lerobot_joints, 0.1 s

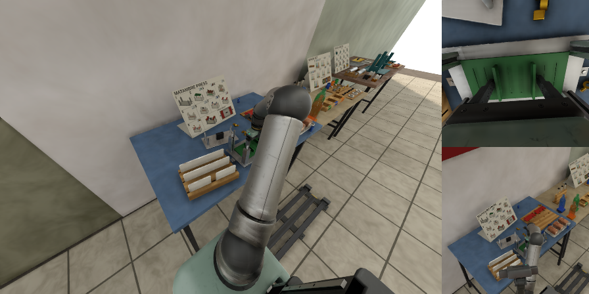R joints 64 37 19 93 -14 52 -41, 394 -430 856, 0 0 -100, 1 -100 0, 92. Torso joints 441. Base. Head -36 45. Camera -2 101 1456, 57 -42 -70, -59 -81 0
{"j1.pos": 63.7, "j2.pos": 37.4, "j3.pos": 18.5, "j4.pos": 92.9, "j5.pos": -14.2, "j6.pos": 52.3, "j7.pos": -40.6, "grip.pos": 84, "t1.pos": 441.0, "forward.pos": 0.0, "left.pos": 0.0, "turn_left.pos": 0.0, "pan.pos": -36.3, "tilt.pos": 44.6}

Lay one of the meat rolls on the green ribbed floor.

{"j1.pos": 63.7, "j2.pos": 33.8, "j3.pos": 19.2, "j4.pos": 93.5, "j5.pos": -13.0, "j6.pos": 55.1, "j7.pos": -40.7, "grip.pos": 84, "t1.pos": 441.1, "forward.pos": 0.0, "left.pos": 0.0, "turn_left.pos": 0.0, "pan.pos": -36.3, "tilt.pos": 44.6}
